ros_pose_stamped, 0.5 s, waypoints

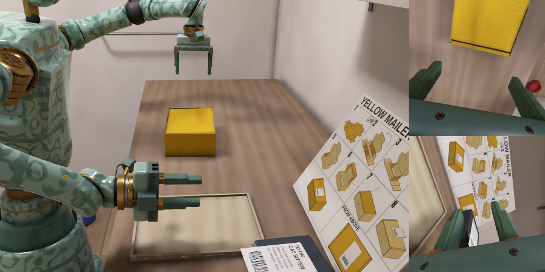R 522 -495 128, 100 4 -7, 7 1 100, 42. L 568 157 213, -1 1 -100, -100 8 1, 100. Base. Camera 473 -1164 542, 9 91 -40, 100 -10 1
right_pose: {position: {x: 0.5225, y: -0.4949, z: 0.1279}, orientation: {x: 0.503, y: 0.529, z: 0.492, w: 0.474}}
right_gripper: {position: 0.0417}
left_pose: {position: {x: 0.5675, y: 0.1568, z: 0.2127}, orientation: {x: -0.679, y: 0.734, z: 0.007, w: 0.001}}
left_gripper: {position: 0.0997}
base: {forward: 0.0000, left: 0.0000, turn_left: 0.000}

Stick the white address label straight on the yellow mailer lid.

right_pose: {position: {x: 0.5254, y: -0.5943, z: 0.1286}, orientation: {x: 0.504, y: 0.529, z: 0.491, w: 0.474}}
right_gripper: {position: 0.0537}
left_pose: {position: {x: 0.5673, y: 0.1569, z: 0.2127}, orientation: {x: -0.679, y: 0.734, z: 0.007, w: 0.001}}
base: {forward: 0.0000, left: 0.0001, turn_left: 0.001}
